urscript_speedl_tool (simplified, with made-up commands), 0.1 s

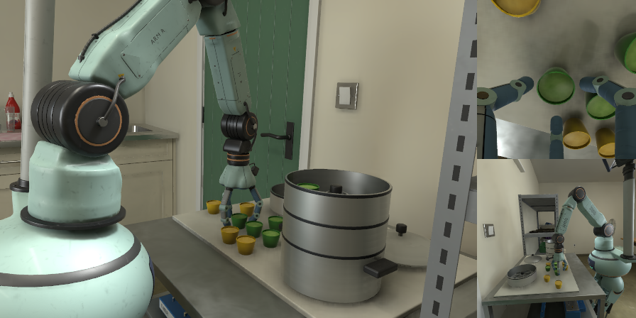R 5 350 943, 0 100 -1, 47 -1 -88, 66, tips 0 -41 147, 35 21 146, -36 21 146. Base. Camera 394, 1 19 98, 100 -3 0

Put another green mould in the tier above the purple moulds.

speedl(in_tool([0.000, 0.000, 0.000, 0.00, 0.00, 0.00]), a=5)
rq_move(142)
set_thumb([0.000, 0.057, 0.008])
set_index([-0.021, -0.020, 0.011])
set_middle([0.000, 0.000, 0.000])
set_base([0.000, 0.000, 0.00])
